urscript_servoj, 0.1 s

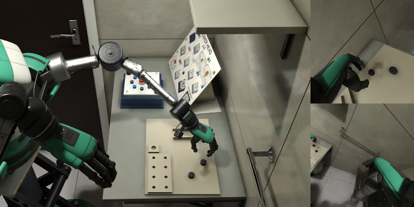R joints 129 50 -61 85 -95 115 -146, 439 -272 547, 0 0 -100, 100 0 0, 96, tips 15 -12 123, 21 106 124, 4 106 125, -13 107 122, -28 104 102. L joints 107 30 -128 64 92 -33 37, 695 213 71, 1 0 -100, -100 9 -1, 38, tips 16 -20 124, 24 -73 126, 6 -73 126, -10 -40 66, -21 -39 59. Torso joints 268. Base. Camera 665 -671 1154, -13 71 -69, 98 19 1
servoj([2.2435, 0.8682, -1.0682, 1.4871, -1.6598, 2.0111, -2.5560]) # right
rq_move(0) # right
set_thumb([0.015, -0.012, 0.123]) # right
set_index([0.021, 0.106, 0.124]) # right
set_middle([0.004, 0.106, 0.125]) # right
set_ring([-0.013, 0.107, 0.122]) # right
set_little([-0.028, 0.104, 0.102]) # right
servoj([1.8747, 0.5169, -2.2413, 1.1182, 1.5973, -0.5732, 0.6402]) # left
rq_move(153) # left
set_thumb([0.016, -0.020, 0.124]) # left
set_index([0.024, -0.073, 0.126]) # left
set_middle([0.006, -0.073, 0.126]) # left
set_ring([-0.010, -0.040, 0.066]) # left
set_little([-0.021, -0.039, 0.059]) # left
set_torso([0.268])
set_base([0.000, 0.000, 0.0000])

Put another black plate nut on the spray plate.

servoj([2.2473, 0.8640, -1.0682, 1.4819, -1.6606, 2.0135, -2.5568]) # right
servoj([1.8148, 0.4517, -2.2036, 1.0463, 1.4859, -0.6134, 0.8068]) # left
rq_move(154) # left
set_thumb([0.015, -0.020, 0.124]) # left
set_index([0.024, -0.072, 0.126]) # left
set_torso([0.267])
set_base([0.000, 0.000, -0.0001])
